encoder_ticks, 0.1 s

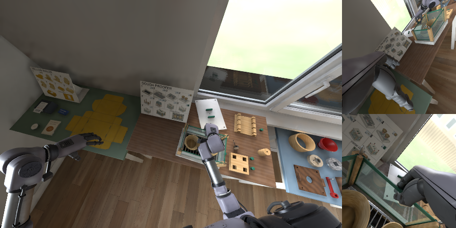R joints -18 0 110 -25 -53 34, 394 -331 1026, 12 -9 -99, 88 -45 15, 0, tips 15 39 124, 21 55 126, 5 53 124, -12 43 56, -28 40 50. L joints 6 51 121 78 -82 -31, 435 339 1214, 0 0 -100, -50 87 0, 96, tips 15 12 123, 26 -105 124, 5 -106 125, -16 -106 122, -40 -102 103. Torso joints 709. Base. Head -17 63. Camera 220 -19 1802, 43 -13 -89, -30 -95 0
1844,2048,3302,1759,1445,2441,0,15,39,124,21,55,126,5,53,124,-12,43,56,-28,40,50,2111,2628,3421,2933,1112,1690,96,15,12,123,26,-105,124,5,-106,125,-16,-106,122,-40,-102,103,709,0,0,2048,1852,2765

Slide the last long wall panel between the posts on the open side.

1843,2048,3302,1759,1445,2441,0,15,39,123,21,56,126,5,54,124,-12,43,56,-27,40,51,2110,2629,3422,2933,1112,1690,96,15,12,123,26,-105,124,5,-106,125,-16,-106,122,-40,-102,103,709,0,0,2048,1854,2765
